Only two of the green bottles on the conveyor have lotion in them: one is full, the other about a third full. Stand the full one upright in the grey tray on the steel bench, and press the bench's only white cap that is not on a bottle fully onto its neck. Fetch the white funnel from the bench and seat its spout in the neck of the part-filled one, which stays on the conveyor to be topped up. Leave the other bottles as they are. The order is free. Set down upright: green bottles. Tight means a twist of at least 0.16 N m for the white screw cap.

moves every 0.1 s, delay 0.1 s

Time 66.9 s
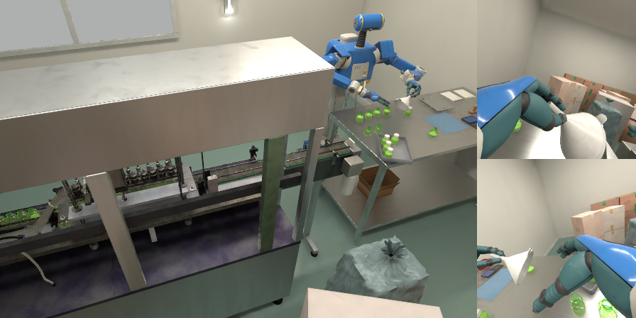C540 R754773752586544525531492405096t515487623i522606624m504606626e634741806 L803769764441536428430521568007t515466624i523447625m506440625e867784875

R502497522509498486500 L477503528494501518500
R501496519508499486500 L480501525494501516500
R501497517507499488500 L484500519496500513500
R501497512505499492500 L489500513497500508500
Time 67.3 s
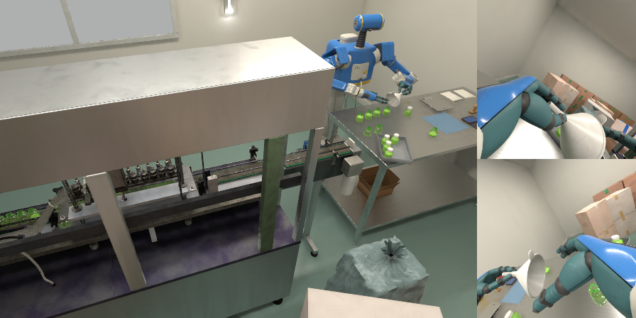C540 R754772759592526530532498405096t515487623i522606624m504606626e631753809 L794770773435517426427510567007t515466624i523447625m506440625e860797880

R501498506 L495500506498500504500
R501499502501500498500
L500499501
L500499502
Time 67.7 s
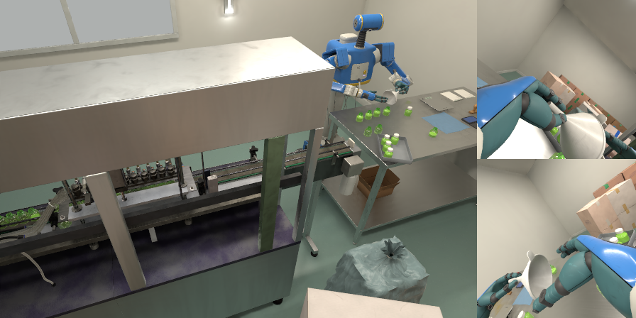C540 R754771762593517532532500405096t515487623i522606624m504606626e630760811 L791770776434510426426506567007t515466624i523447625m506440625e856803882

R501498502
hold
hold
hold
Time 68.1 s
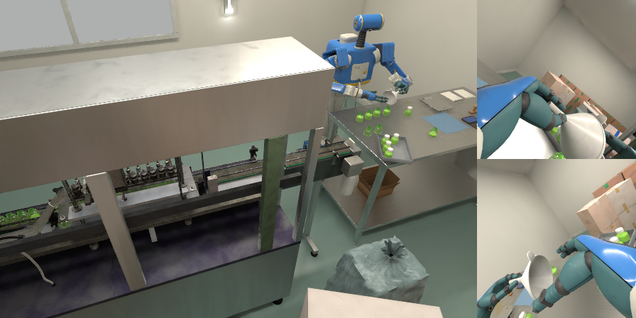C540 R755771762593516532532500405096t515487623i522606624m504606626e630760811 L791770776434510426426506567007t515466624i523447625m506440625e856803883

hold
L501499500e503495499
Le503495499
L501499500m500510496
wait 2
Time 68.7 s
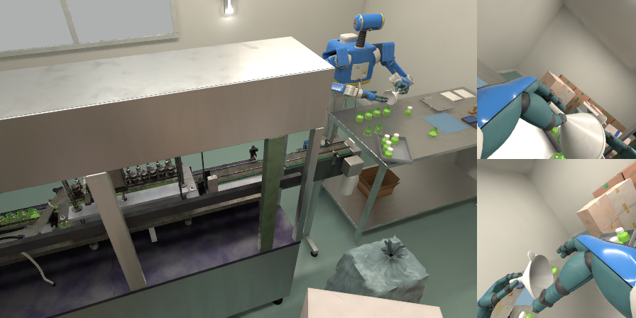C540 R755771762593516532532500405096t515487623i522606624m504606626e630760811 L791770776434510426426506567007t515466624i523447625m506440625e857802882

hold
Rt500498499i500503499m500502499
Rt499490496i500511495m500508496
Rt499484491i500519488m500516490
Rt501481486i499517487m500516488
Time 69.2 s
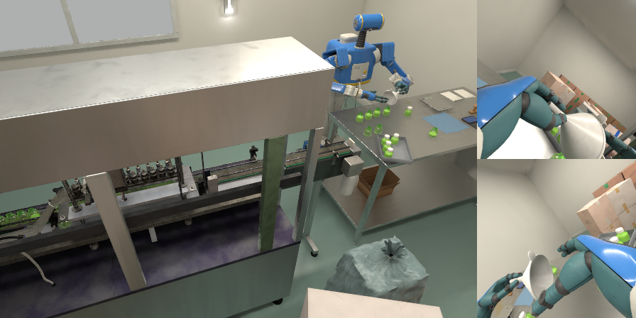C540 R755771762593516532532500405096t515482621i522613621m504611623e630760811 L791770776434510426426506567007t515466624i523448625m506440625e857802882

Rt502486489i500512489m500515488
Rt500492492i500507493m500510491
Rt497497496
Rt497499498
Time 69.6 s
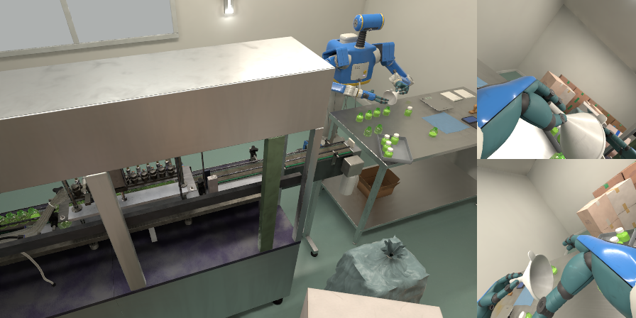C540 R755771762593516532532500405096t515464607i521629607m504630608e630760811 L791770776434510426426506567007t515466624i523448625m506440625e857802882

R502499501t501503502i500495504m500496504
R508501500499497499500t502504505
R516504500499492497500i500495504m501495504
R526508498499488495500t500504503i500496503m500496503
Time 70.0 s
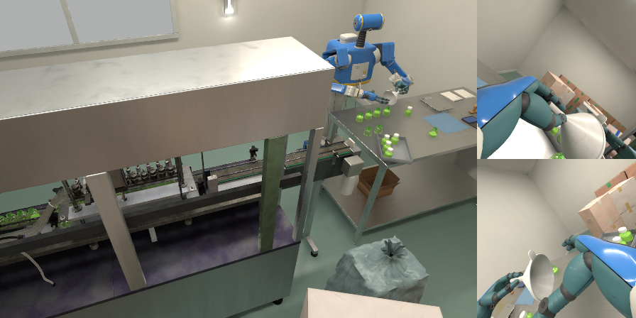C540 R758772762592515537537498407096t515468611i521625611m504626612e633766809 L791770776434510426426506567007t515466624i523448625m506440625e857802882

R532510497499486494500t500504502i500496503m500495504
R531508500499489495500t500503502i500496503m500496504
R527505505499493497500t500503502i500497503m500496503
R520502509499497499500i500497503
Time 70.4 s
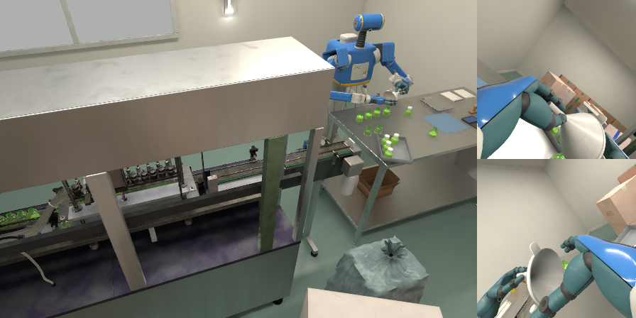C540 R770776762586509551551495414096t515472614i521620615m504620617e647783804 L792770775434510426426506567007t515466624i523448625m506440625e857802882

R515500509t500502502
R508499507500500500500i500499500
Rt500501501i500497501m500498501
Ri500501500m500500501
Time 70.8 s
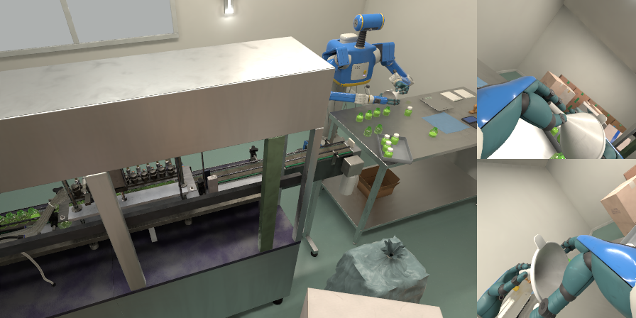C540 R774776765585509552552494415096t515474616i521617617m504619617e649783802 L792770776434510426426506567007t515466624i523448625m506440625e857802882

Rt500502501i500497503m500496503
R500498501t500505502i500496503m500495503
Rt500505502i500493504m500494503
Rt500504502i500493504m500495503
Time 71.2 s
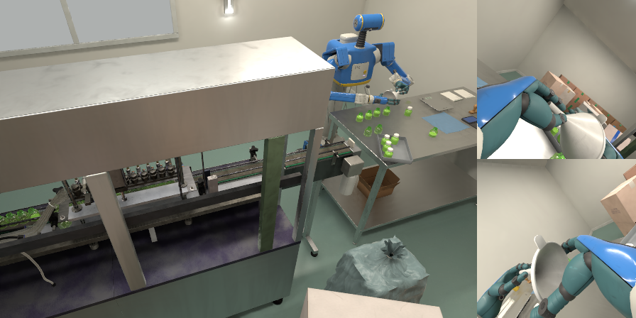C540 R774776764585509552552494415096t515477617i521614619m504615620e649783802 L792770776434510426426506567007t515466624i523448625m506440625e857802882

Rt500503502i500494503m500496503
Ri500498501m500496503
Rt500497499i500500499m500495503
Rt500497498m500494501
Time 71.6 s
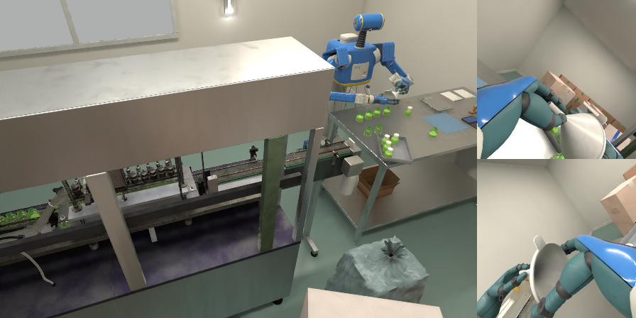C540 R774776764585509551552494415096t515480619i521611622m504609624e649783802 L792770776434510426426506567007t515467624i523448625m506441625e857802882

Rm500494501
Ri500502499m500495500
Rm500495500
Ri500502499m500495500
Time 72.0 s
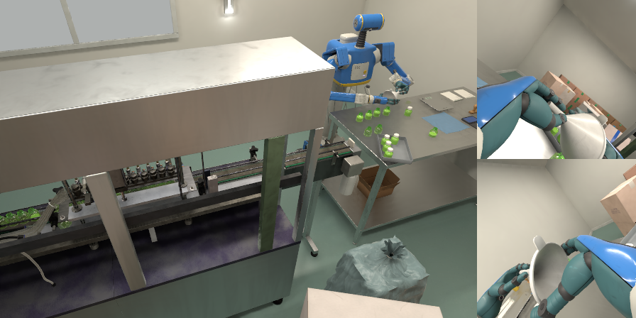C540 R774776764585509552552494415096t515477617i521612620m504602625e649783802 L791770776434510426426506567008t515467624i523447625m506440625e857802882

Rt500502501i500499500m500499500
Rt500507503i500496502m500499501
Rt500511504i500494502m500498500
Ri500494502m500496500
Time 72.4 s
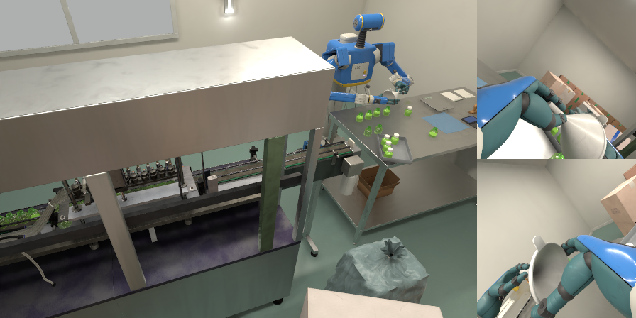C540 R774776764585509552552494415096t515481618i521610621m504602625e649783802 L792770776434510426426506567008t515466624i523447625m506440625e857802882

Rm500493500
Ri500496502m500492501
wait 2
Rm500494500
Lt500491497m500508496
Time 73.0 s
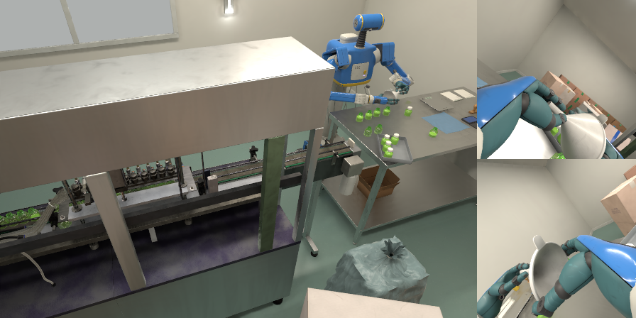C540 R774776764585509552552494415096t515484620i521607623m504600625e649783802 L792770776434510426426506567009t515467624i524447625m506439625e857802882

Lt500497499i500501500m500503499
Lt500501500i500499500m500499500
Lt500503500i500497500m500497500
Lt500505500i500494500m500495500
Lt500513500i500483500m500487500
Rt498504501 Lt500509501m500486500
Lt500506500i500488500m500493500
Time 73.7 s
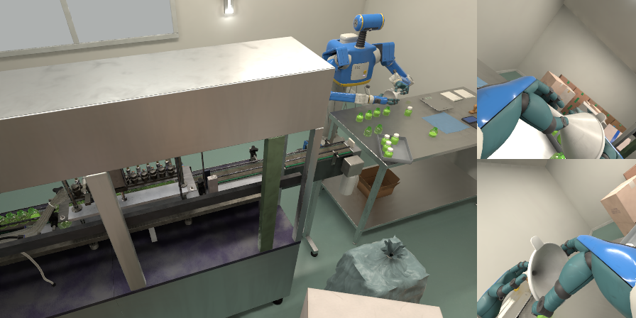C540 R774776764585509552552494415096t516484620i521607622m504600625e649783802 L791770776434510426426506567028t515476624i523436625m506430625e857802882

Lm501500500
Lm500503500
R499499501 Lt500504500i500495500m500498500
R493500497 L502498502t500512500i500488500m500489500
R485502492 L503498503
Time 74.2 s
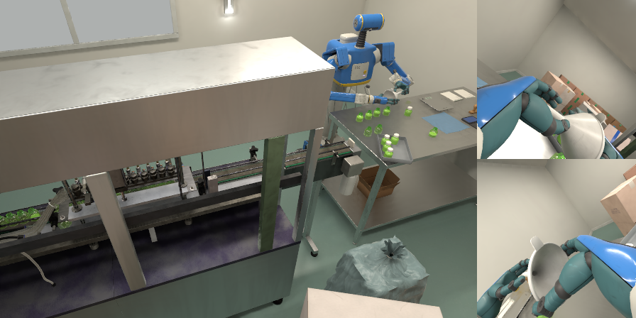C540 R774776764585509552552494415096t515484620i521607623m504600625e649783802 L791770776434510426426506567038t515479624i524427625m506426625e857802882

R479502491499501504500 L504497504
R477499493497502509500 L505497505
R479495497496503514500t499503501m501494501 L507496506
R484492501495504517500 L508496507
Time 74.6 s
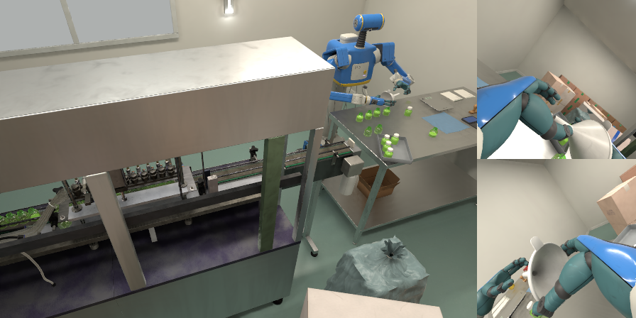C540 R765778760585518549551497414096t515484620i521607623m504600625e642775804 L794769777434510426426506567059t515490624i524416625m507416625e859801885

R487491504495504519500 L510496507
R487490504495504519500 L511497508
R487490503495504518500 L513496508501500500500
R487491503495504518500 L513496509
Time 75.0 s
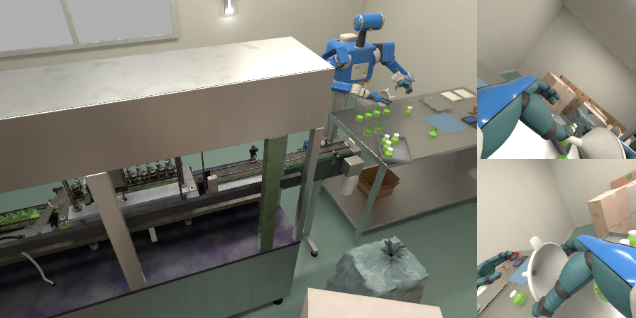C540 R759775761580543542546503411096t515483620i521607623m504600626e636750803 L798768780434510426426506567060t515491624i524416625m507416625e862798890

R487491503495504518500 L514497509501501499500
R487491503495504519500 L515498510502501499500
R488491504495504519500 L516498510503501499500e515478517
R488491504495504518500 L516498510503501499500e514476517
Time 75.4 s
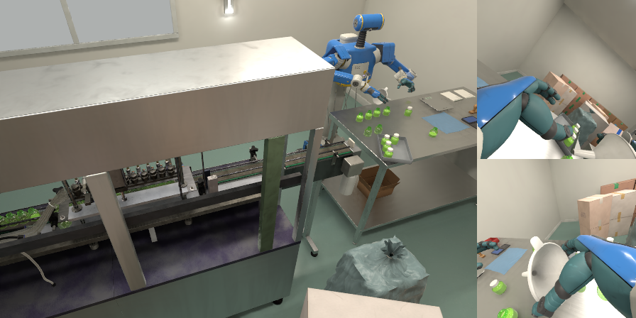C540 R754774761570563535540507408096t515483620i521607623m504600626e636738804 L803768783433512427427505568060t515491624i524416625m507416625e865794895

R488492503495504518500 L517499509503501498500e512477518
R488492503495504518500 L516499509503501498500e510478518
R488492503495504518500 L516499509e509477517
R488492503495504518500 L516499509503500499500e509476517
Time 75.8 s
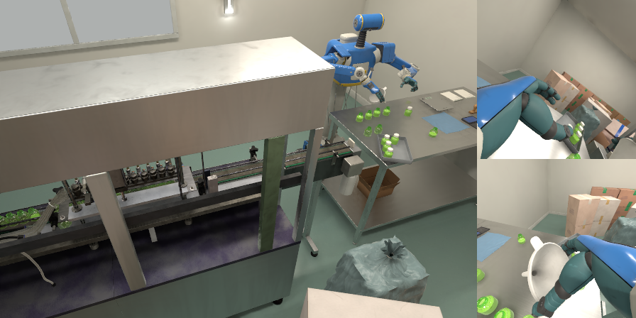C540 R747771762550583524530509405096t515483620i521607623m504600626e637730805 L811768787432517429428503569060t515491624i524416625m507416625e871781905

R489493504495504518500 L516499509503501499500
R489492504495504519500 L515498509503501498500
R489493504496504519500 L515499508
R489493503495504518500 L514499508502501499500
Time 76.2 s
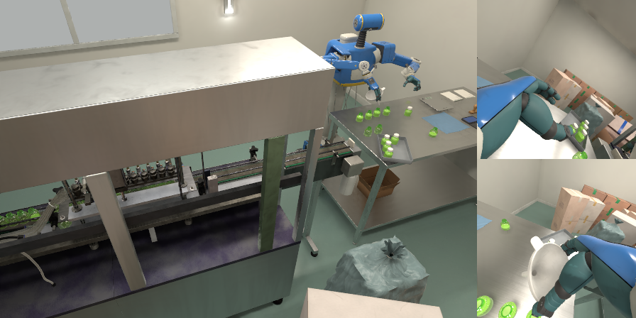C540 R741769762528595515522509403096t515483620i521607623m504600626e642726801 L817768790432522430429502570060t515491624i524416625m507416625e874772912

R488493503495504518500 L512499507502501499500
R488493503495504518500 L510498507502500499500
R488494503495504519500 L509499506502500499500
R489494503496504519500t500503501i498497501e519488490 L508499505502501499500
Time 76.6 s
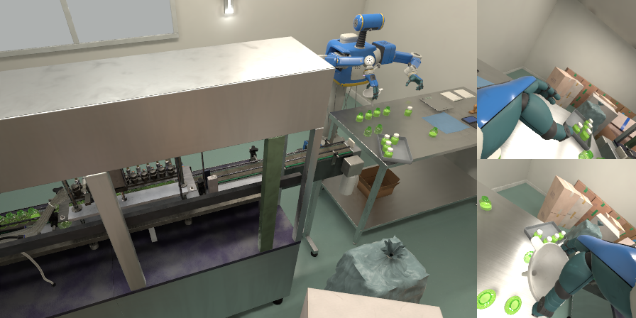C540 R736767763503600507514507401096t515483620i521607623m504600626e649723797 L822768793432524431429501571060t515491624i524416625m507416625e875764917

R489494503496504518500 L507499504
R489494503495504518500 L505498504501500500500
R489496503495504516500 L503499504
R491496502496503513500 L502498503
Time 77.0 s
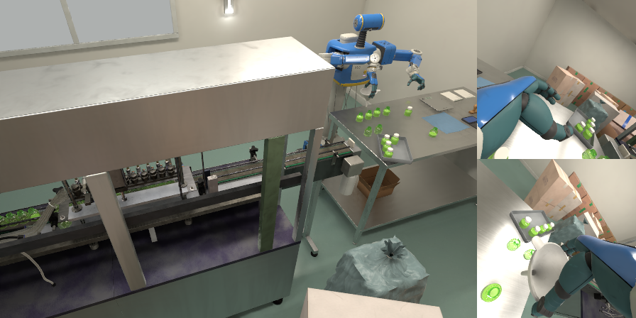C540 R730765763477597501506503400096t515482620i520607623m504599626e656719794 L825768794431526432430500571060t515491624i524416625m507416625e875760920

R494497502498502509500 L501498502500500499500
R496498501
R498499501500500501500 L499499501
hold
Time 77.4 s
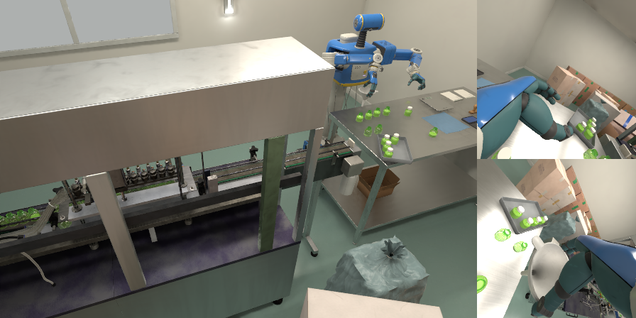C540 R728764763467594499504501400096t515482620i520607623m504599626e659718793 L826768794432527432430500571060t515491624i524416625m507416625e875759920

hold
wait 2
R498499501t498504501i501497501 L498498501
hold
hold
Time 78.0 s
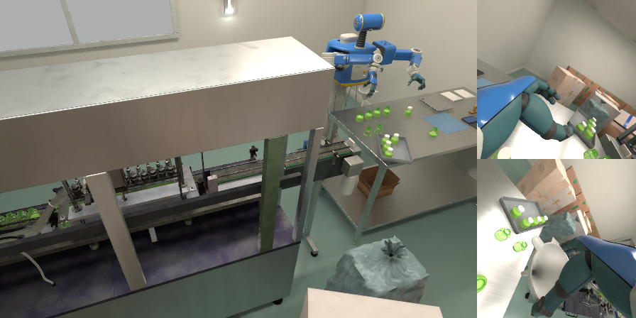C540 R728764763467594499504501400096t515482620i521607623m504599626e659718793 L826768794432527432430500571060t515491624i524416625m507416625e875759920

hold
B497499500
B487493501
R498498501 B473485502
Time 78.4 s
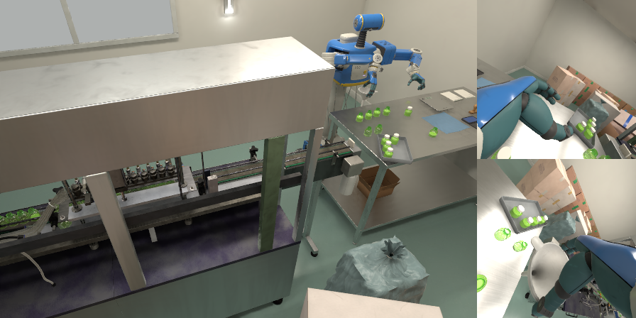C540 R728765764467594500504501400096t515482620i521607623m504599626e657718795 L825769795431527432430500571060t515491624i524416625m507416625e873759922

B462479503
B459477503
R491497505 B464480502
B475487501
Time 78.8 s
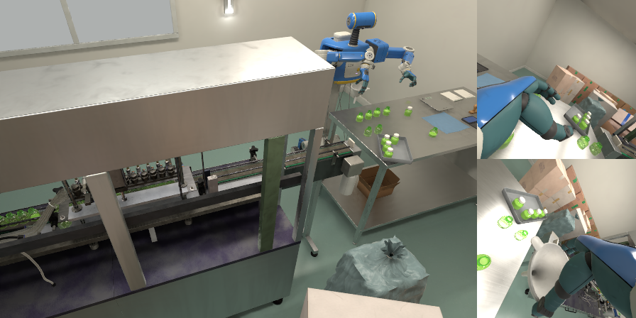C540 R712763778467595499505500400096t515482620i521607623m504599626e644718806 L810767810432527432429501571060t515491624i524416625m507416625e859759935

B489495501
B499498500
B502496500
B501491500
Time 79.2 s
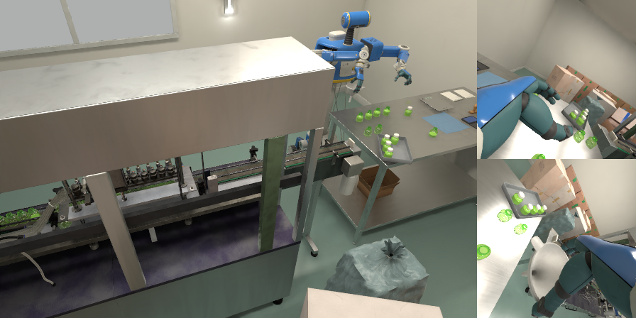C540 R711765778467594499505501400096t515482620i521607623m504599626e642718808 L808768810432527431429500570060t515491624i524416625m507416625e857759937

B500486500
B499481500
L490496501 B499478500
B499475500
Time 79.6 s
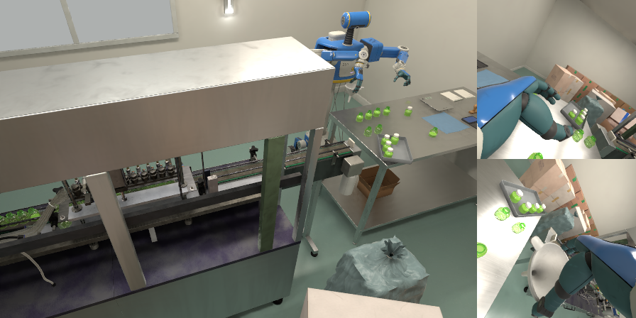C540 R706764778467594499505500400096t515482620i521607623m504599626e637718806 L804768810432526431429500570060t515491624i524416625m507416625e852759935

B499472500
B499469500
B498466500
Rt500504501i499497501m500495501 B498463500
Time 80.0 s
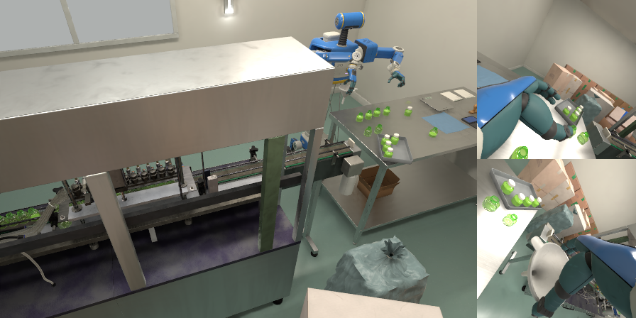C540 R692764772467594499505501400096t515482620i521607623m504599626e622718802 L790769805432527432429500570060t515491624i524416625m507416625e837759931

B498459500
B499455500
B498452500
B498449500
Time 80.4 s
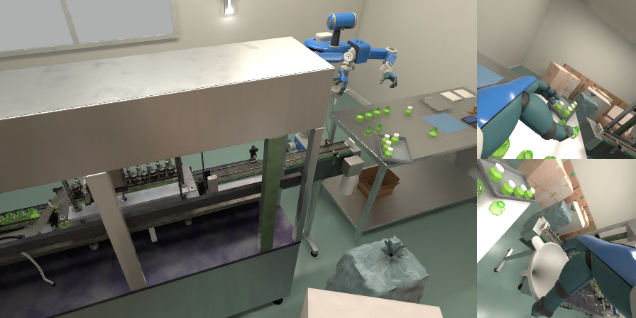C540 R674764767467594499505501400096t515483620i521607623m504600626e604718796 L772768799432527432429500570060t515491624i524416625m507416625e819759925

B498447500
B498444499
B497441499
B497439500
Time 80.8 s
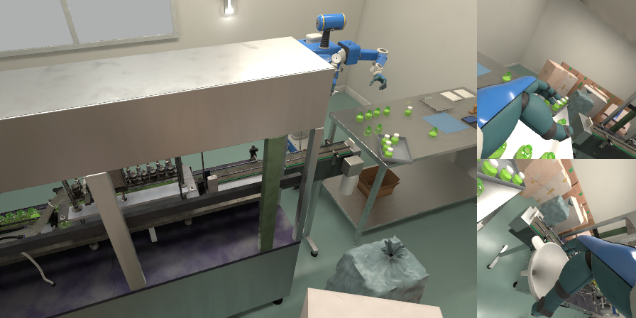C540 R654764761467594499504501400096t515483620i521607623m504600626e587718791 L752768793432527432429500571060t515491624i524416625m507416625e803759920

B498437500
B498434500
B497433500
B497431500
